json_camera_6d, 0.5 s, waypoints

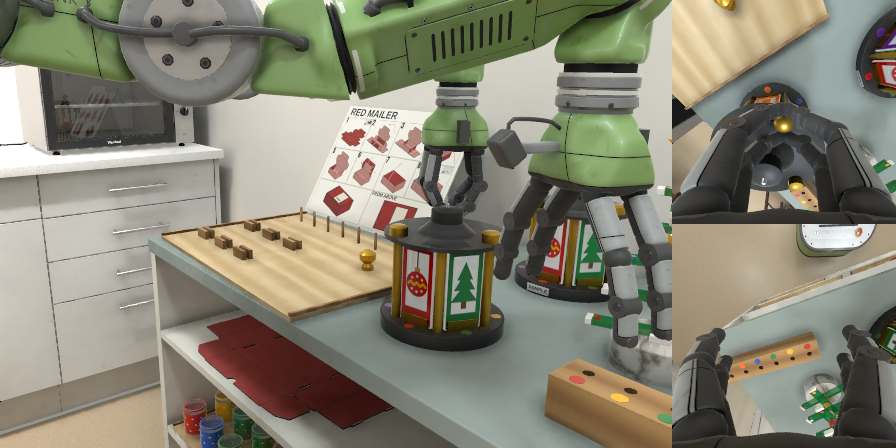R 200 56 497, -1 97 25, -34 -24 91, 126, tips 18 -74 147, 18 74 147, -18 74 147, -18 -74 147. L 170 -22 880, -1 97 26, 100 -1 8, 0, tips 19 4 146, 18 -5 146, -18 -4 145, -18 5 146. Base. Camera 353, 1 -97 -25
{"right": {"position": [0.200, 0.056, 0.497], "rotation": [-0.940, 0.077, -0.334, -0.342, -0.239, 0.909], "gripper": 0.126, "thumb": [0.018, -0.074, 0.147], "index": [0.018, 0.074, 0.147], "middle": [-0.018, 0.074, 0.147], "ring": [-0.018, -0.074, 0.147]}, "left": {"position": [0.170, -0.022, 0.880], "rotation": [-0.084, -0.257, 0.963, 0.996, -0.009, 0.084], "gripper": 0.000, "thumb": [0.019, 0.004, 0.146], "index": [0.018, -0.005, 0.146], "middle": [-0.018, -0.004, 0.145], "ring": [-0.018, 0.005, 0.146]}, "base": [0.000, 0.000, 0.000]}

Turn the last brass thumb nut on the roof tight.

{"right": {"position": [0.200, 0.056, 0.497], "rotation": [-0.940, 0.077, -0.333, -0.342, -0.238, 0.909], "gripper": 0.126, "thumb": [0.018, -0.074, 0.147], "index": [0.018, 0.074, 0.147], "middle": [-0.018, 0.074, 0.147], "ring": [-0.018, -0.074, 0.147]}, "left": {"position": [0.169, -0.023, 0.880], "rotation": [0.573, -0.200, 0.795, 0.819, 0.148, -0.554], "gripper": 0.000, "thumb": [0.018, -0.020, 0.131], "index": [0.018, 0.029, 0.121], "middle": [-0.018, 0.029, 0.122], "ring": [-0.018, -0.028, 0.122]}, "base": [0.000, 0.000, 0.000]}
